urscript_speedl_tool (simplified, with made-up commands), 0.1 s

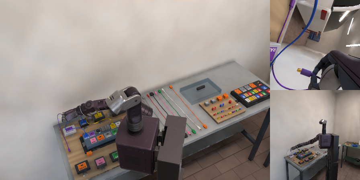R -528 1164 1103, -82 41 41, -49 -13 -86, 0, tips 14 30 91, 16 44 92, 6 38 52, -8 36 47, -19 35 42. Base. Camera 1311, -4 65 75, 100 6 0

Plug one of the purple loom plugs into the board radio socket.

speedl(in_tool([0.046, -0.005, 0.019, 0.00, 0.00, 0.00]), a=5)
rq_move(255)
set_thumb([0.000, 0.000, 0.000])
set_index([0.000, 0.000, 0.000])
set_middle([0.000, 0.000, 0.000])
set_ring([0.000, 0.000, 0.000])
set_little([0.000, 0.000, 0.000])
set_base([0.000, 0.000, 0.00])
